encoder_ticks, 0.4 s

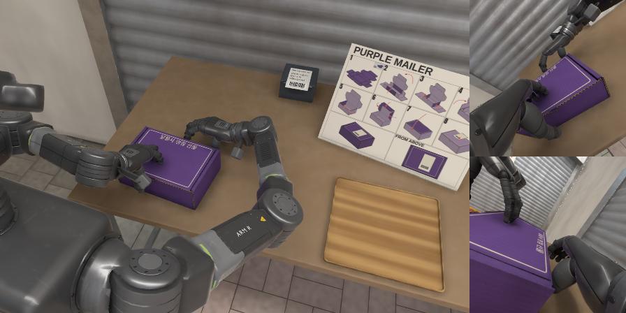R joints 68 24 -67 53 134 -64 -79, 574 -37 828, -9 55 -83, 14 83 53, 50, tips 15 14 124, 21 79 125, 4 80 126, -13 80 122, -28 82 110. L joints 71 23 -85 131 20 -106 90, 401 17 865, 19 -1 -98, -98 5 -20, 80, tips 15 -1 125, 21 -95 125, 5 -97 125, -13 -92 121, -28 -92 108. Torso joints 237. Base. Camera -135 -420 1651, 64 23 -74, 35 -94 1
2816,2323,1291,2648,3575,1322,1154,50,15,14,124,21,79,125,4,80,126,-13,80,122,-28,82,110,2854,2310,1079,3538,2276,841,3072,80,15,-1,125,21,-95,125,5,-97,125,-13,-92,121,-28,-92,108,237,0,0,2048

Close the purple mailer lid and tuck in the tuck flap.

2817,2323,1291,2647,3575,1321,1154,50,15,14,124,21,79,125,4,80,126,-13,79,122,-28,82,110,2848,2310,1080,3534,2284,843,3070,75,15,-2,125,21,-92,125,4,-90,125,-13,-92,121,-28,-94,108,237,0,0,2048
